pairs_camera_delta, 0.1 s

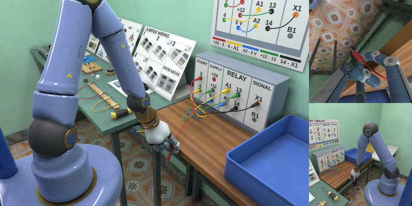R 53 179 886, 41 74 54, 71 -63 32, 29, tips 0 29 102, 17 10 146, -17 9 147. Base. Camera 582, -2 -86 -50

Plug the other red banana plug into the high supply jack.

position x=+0 y=+0 z=+0 rotation rx=+0.1 ry=+0.0 rz=+0.0 grip=-3 thumb thumb_x=+0 thumb_y=+0 thumb_z=+0 index index_x=-7 index_y=-4 index_z=-2 middle middle_x=+7 middle_y=-4 middle_z=-3
